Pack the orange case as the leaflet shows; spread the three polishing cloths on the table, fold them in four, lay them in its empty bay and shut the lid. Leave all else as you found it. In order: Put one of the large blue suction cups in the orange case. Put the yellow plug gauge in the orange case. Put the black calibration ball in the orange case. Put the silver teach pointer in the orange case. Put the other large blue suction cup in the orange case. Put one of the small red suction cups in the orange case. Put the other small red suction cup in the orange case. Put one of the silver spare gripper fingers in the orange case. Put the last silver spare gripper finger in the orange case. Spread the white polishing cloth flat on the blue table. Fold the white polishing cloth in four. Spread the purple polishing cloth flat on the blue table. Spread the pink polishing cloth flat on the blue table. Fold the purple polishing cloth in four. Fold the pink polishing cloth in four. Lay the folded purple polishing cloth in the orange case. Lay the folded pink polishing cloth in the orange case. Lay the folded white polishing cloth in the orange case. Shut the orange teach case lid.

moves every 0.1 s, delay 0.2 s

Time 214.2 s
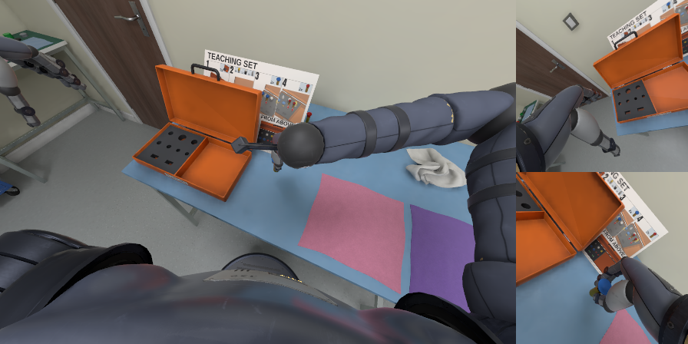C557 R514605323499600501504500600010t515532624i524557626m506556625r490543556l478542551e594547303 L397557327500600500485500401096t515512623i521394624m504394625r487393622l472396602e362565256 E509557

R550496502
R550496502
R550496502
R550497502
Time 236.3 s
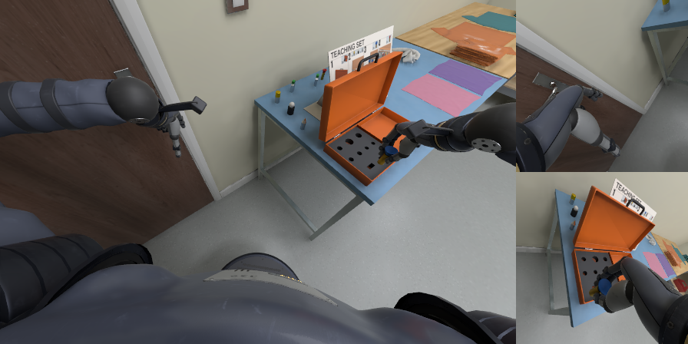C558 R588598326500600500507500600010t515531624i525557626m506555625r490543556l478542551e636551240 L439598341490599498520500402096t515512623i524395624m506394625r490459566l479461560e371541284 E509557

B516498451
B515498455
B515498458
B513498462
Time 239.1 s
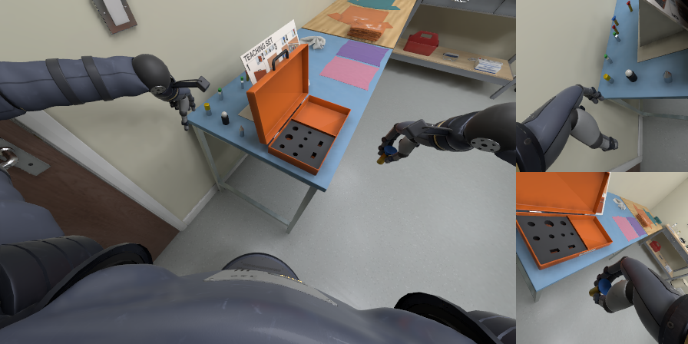C557 R588598326500600500506500600010t515531624i525557626m506555625r490543556l478542551e637551238 L438603373491600499505499400083t515502625i524405625m506403625r490460566l479461560e380540298 E509557

L500507549501507500500t500496500i500504500m500505500e523503523
L501510546t500496500i500505500m500505500e525504523
L502512544t500496500i500505500m501505500e527508523
L502514543t500496500i500505500m501505500e530510523
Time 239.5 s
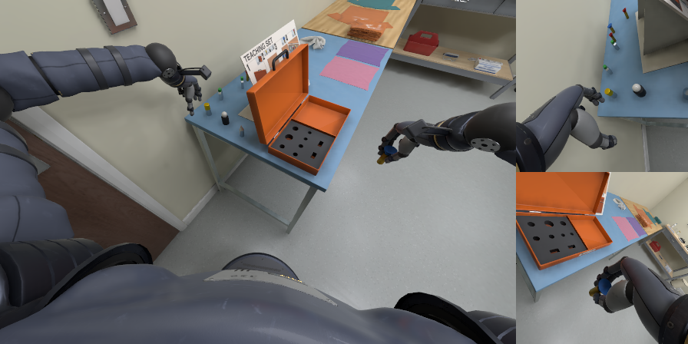C557 R588598326500600500506500600010t515531624i525557626m506555625r490543556l478542551e637551238 L438606393491600500495499400071t515496625i524411625m506409625r490460566l478461560e388542307 E509557

L501514543t500492500i500505500m500505500e532513522
L501514542t500496500i500505500m500505500e535515521
L502513539t500496500i500505500m500505500e537516519
L502508525t500496500m500505500
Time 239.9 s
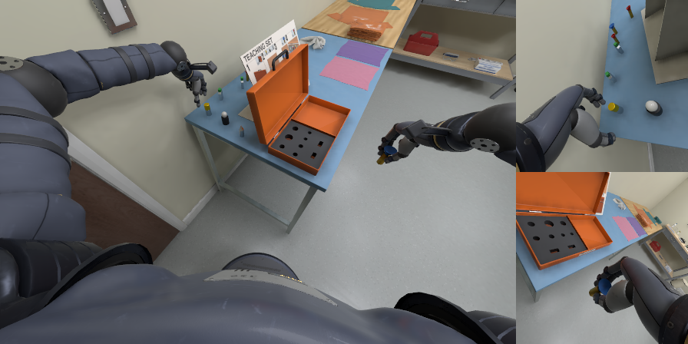C557 R588599326500600500506500600010t515531624i525557626m506555625r490543556l478542551e637551238 L438612411491600500495499400058t515490625i523417625m506415625r490460566l478461560e401546317 E509557

Lt500490499i500505499m500505499r500500499l500500499
Lt500498500i500501500m500502500r500501500l501500500
Lt500491499i500504500m500505499r500500499l501500499
Lt500503500i500498500m500499500r500500501l500500501
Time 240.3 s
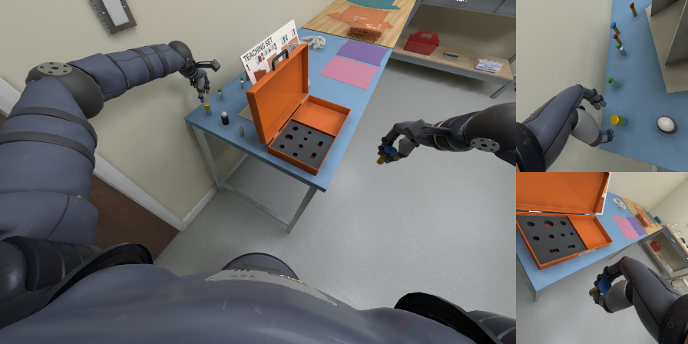C558 R588599326500600500506500600010t515531624i525557626m506555625r490543556l478542551e637551238 L439615420491600500495499400045t515483624i523423625m506422625r490460566l478461559e412551323 E509557

Li500498500
L500500501
hold
Ll501500500
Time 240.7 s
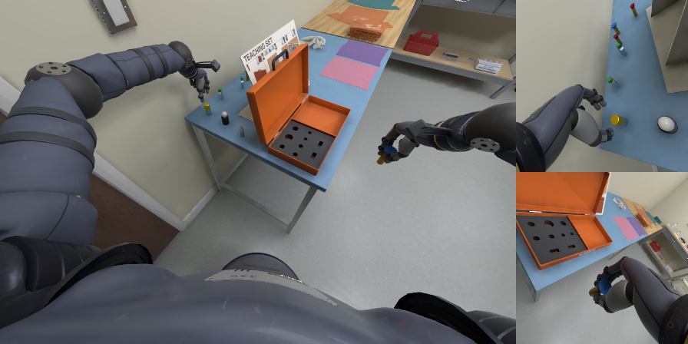C558 R588599326500600500506500600010t515531624i525557626m506555625r490543556l478542551e637551238 L439615420491600500495500400047t515484624i523422625m506421625r490460566l478461560e411550323 E509557

L500500500
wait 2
L500516500500500499500
L500532500
L500538500
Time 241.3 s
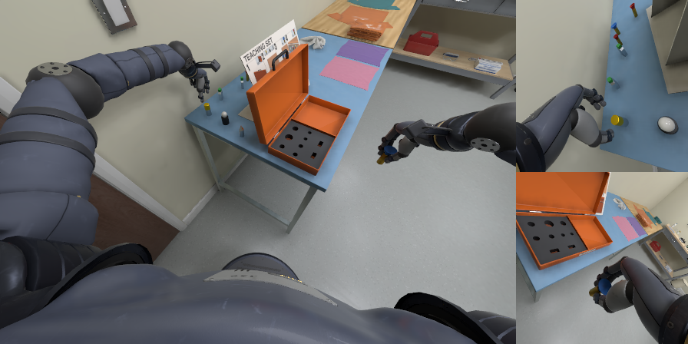C557 R588598326500600500506500600010t515531624i525557626m506555625r490543556l478542551e637551238 L439615420491600500495500400049t515485624i523421625m506421625r490460566l479461560e412551323 E509557

L500532501
L501522500
L500512499
L500505499
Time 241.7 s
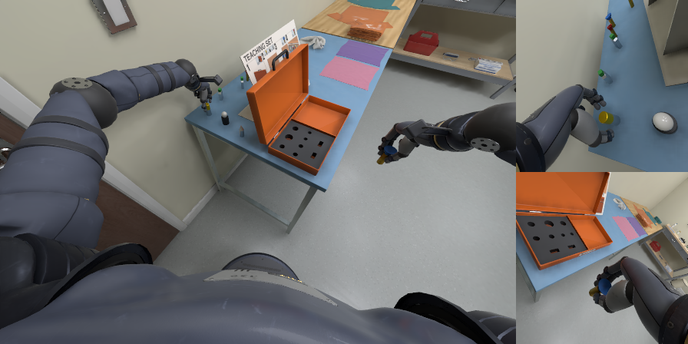C558 R588598326500600500506500600010t515531624i525557626m506555625r490543556l478542551e637551238 L439629420492600500495500400049t515485624i523421625m506421625r490460566l479461560e414558323 E509557

hold
hold
hold
hold
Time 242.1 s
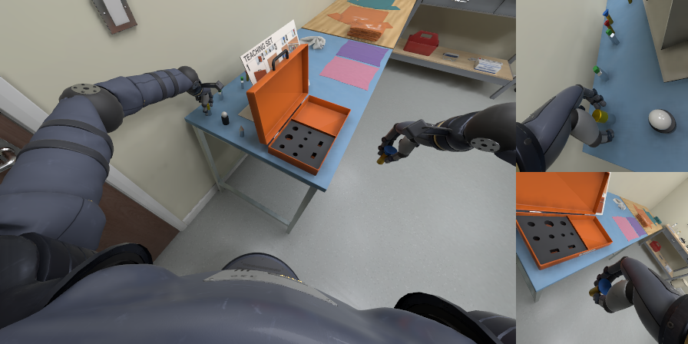C557 R588598326500600500506500600010t515531624i525557626m506555625r490543556l478542551e637551238 L439632420492600500495500400049t515485624i523421625m506421625r490460566l479461560e415560324 E509557

hold
L499499500
L499499499
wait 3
Lt500495500i500505500m500504500
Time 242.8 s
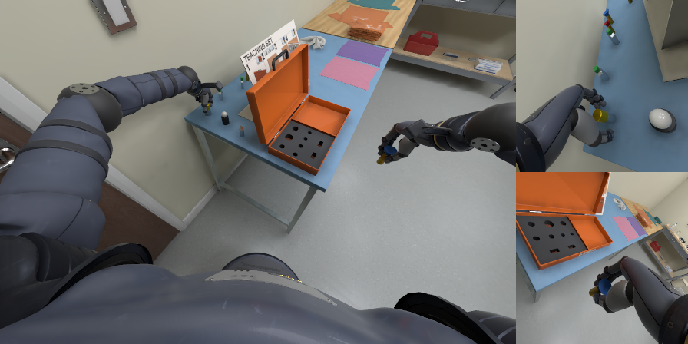C557 R588598326500600500506500600010t515531624i525557626m506555625r490543556l478542551e637551238 L439632420492600500495500400049t515485624i523421625m506421625r490460566l479461560e414560324 E509557

hold
Li500505500m500504500
Lt500496500i500505500m500504500
Li500505500m500504500
Lt500497500i500505500m500504500
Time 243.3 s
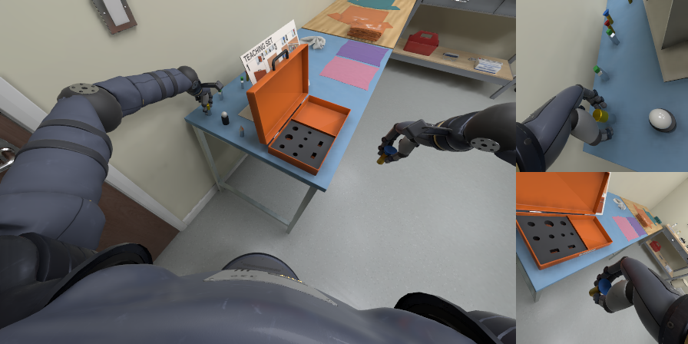C557 R588598326500600500506500600010t515531624i525557626m506555625r490543556l478542551e637551238 L439632420492600500495500400040t515480624i523427625m506425625r490460566l479461560e414560323 E509557

Lt500497500i500505500m500504500
Lt500496500i500505500m500504500
Li500505500m500504500
Lt500496500i500505500m500504501
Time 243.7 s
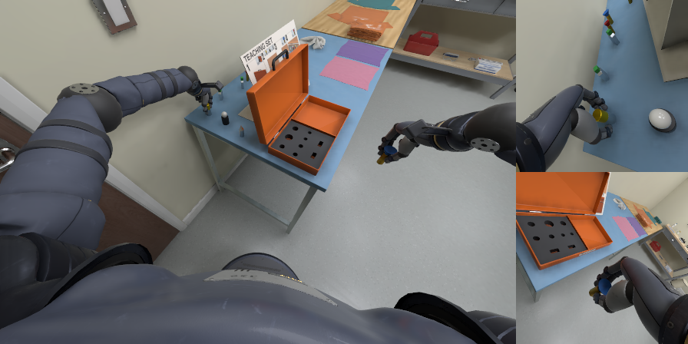C557 R588598326500600500506500600010t515531624i525557626m506555625r490543556l478542551e637551238 L439632420492600500495500400030t515477624i523433625m506430625r490460566l479461560e414560324 E509557

Lt500496500i500499500m500504501
Lt500496500i500498500m500504500
Lt500496500m500506500
Lt500499500i500501500m500502500
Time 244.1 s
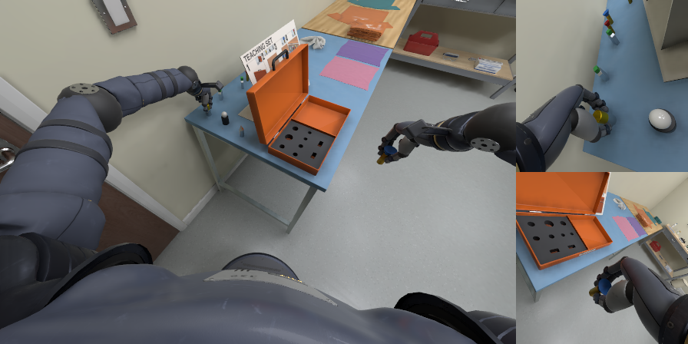C557 R588598326500600500506500600010t515531624i525557626m506555625r490543556l478542551e637551238 L439632420492600500495500400022t515472624i524436625m506435626r490460566l479461560e414560323 E509557

Lt500495498i500504499m500503498r500500499l500500499
Lt500491497i499506498m500505497r500500497l500500497
hold
Lt500491498r500500497l501500497
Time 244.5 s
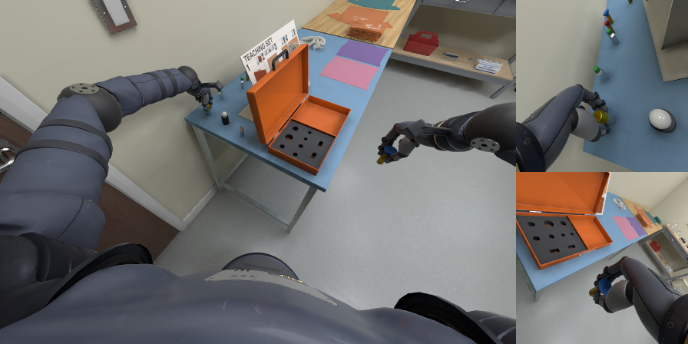C557 R588598326500600500506500600010t515531624i525557626m506555625r490543556l478542551e637551238 L439632420492600500495500400020t516471624i524437625m506436626r490460566l479461560e414560324 E509557

Lt500495499i500501500m499504499r500500497l501499497
Lr500500497
Lr500500497l500500498
Li500502500r500500497l500500498
hold
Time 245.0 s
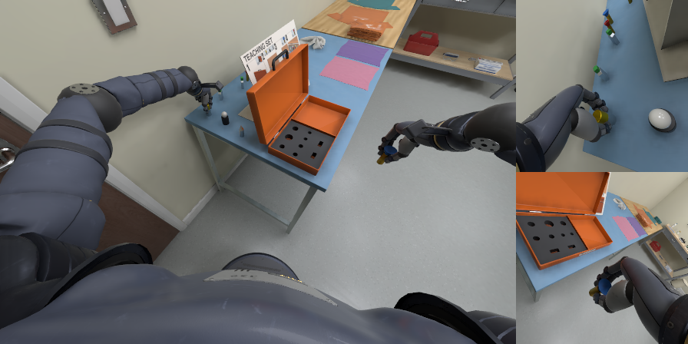C557 R588598326500600500506500600010t515531624i525557626m506555625r490543556l478542551e637551238 L439632420492600500495500400019t516471624i523437625m506436626r490460561l479460555e414560323 E509557

L500496500
L500490500r500499499l500499499
L500480500
L500471500e495483499
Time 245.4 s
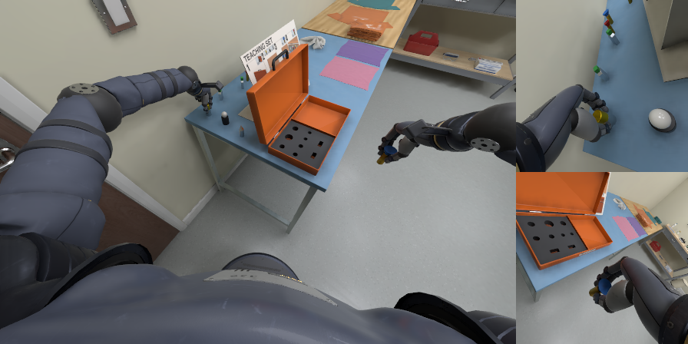C558 R588598326500600500506500600010t515531624i525557626m506555625r490543556l478542551e637551238 L439632420492600500495500400019t516471624i524438625m506436626r490460559l479460553e414560323 E509557

Re500500500 L500463493500501500500t499493499i500503499m500505498r499498499e488476496
L500460483t499492498e477471489
L500466470500502500500t500491498m500506498l500499499
L501479459500503500500r500499499
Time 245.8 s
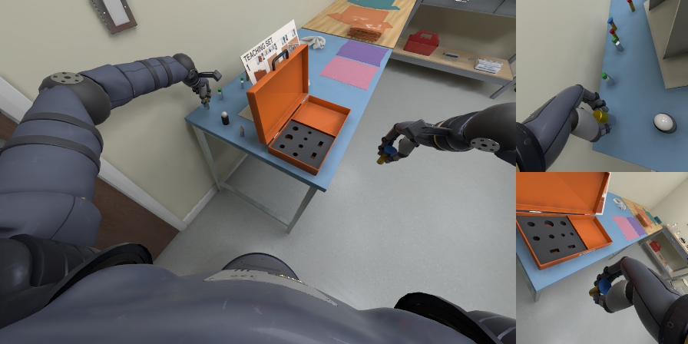C558 R588598326500600500506500600010t515531624i525557626m506555625r490543556l478542551e637551238 L439620419492600501495500400019t516471624i524438625m506436626r490459558l479459552e411553322 E509557

L501490451499503500500
L502495449499503500500i499503499r500499499l500500499
L506497450499504500500e471492476
L513498451499505500500
